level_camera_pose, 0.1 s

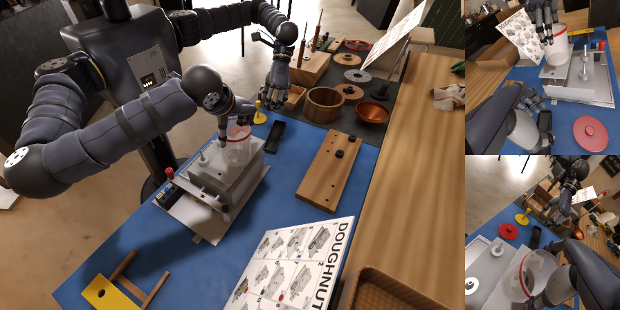R -16 397 437, 0 100 0, 57 0 82, 84, tips 15 -3 125, 23 96 126, 6 96 125, -10 42 56, -22 42 51. L 93 457 654, -31 95 -2, -5 0 100, 43, tips 15 -18 124, 21 -76 125, 4 -76 125, -13 -76 122, -28 -79 110. Base. Camera 625, -4 75 66, 100 5 0
R496599359500600500557500582084t500500500i500500500m500500500r500500500l500500500 L523614413469595498495500600043t500500500i500500500m500500500r500500500l500500500 B500500500

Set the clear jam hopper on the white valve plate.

R496603359500600500556500583069t500522502i499487501m500488499l501499501
